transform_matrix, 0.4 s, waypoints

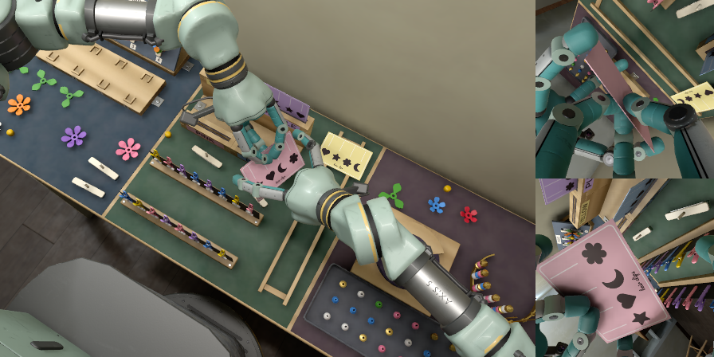R 481 -34 196, 26 72 -65, -92 -1 -39, 136, tips 0 -76 146, 65 38 147, -66 38 146. L 492 -5 233, -19 -57 -80, 25 76 -60, 0, tips 0 7 147, 6 -5 146, -6 -5 146. Base. Camera 224 -139 897, 32 16 -93, 51 -86 3
right matrix: 0.285 -0.923 0.261 0.481 -0.697 -0.012 0.717 -0.034 -0.658 -0.386 -0.646 0.196; gripper: 0.136; thumb: 0.000 -0.076 0.146; index: 0.065 0.038 0.147; middle: -0.066 0.038 0.146
left matrix: -0.948 0.254 -0.190 0.492 0.317 0.761 -0.566 -0.005 0.001 -0.598 -0.802 0.233; gripper: 0.000; thumb: 0.000 0.007 0.147; index: 0.006 -0.005 0.146; middle: -0.006 -0.005 0.146
base: 0.000 0.000 0.000

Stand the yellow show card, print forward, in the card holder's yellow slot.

right matrix: 0.193 -0.941 0.276 0.480 -0.739 0.046 0.673 -0.078 -0.646 -0.334 -0.686 0.227; gripper: 0.135; index: 0.065 0.038 0.146; middle: -0.065 0.038 0.146
left matrix: -0.947 0.260 -0.189 0.492 0.321 0.762 -0.563 -0.004 -0.002 -0.594 -0.805 0.233; thumb: 0.000 -0.005 0.142; index: -0.001 0.004 0.141; middle: 0.001 0.004 0.140
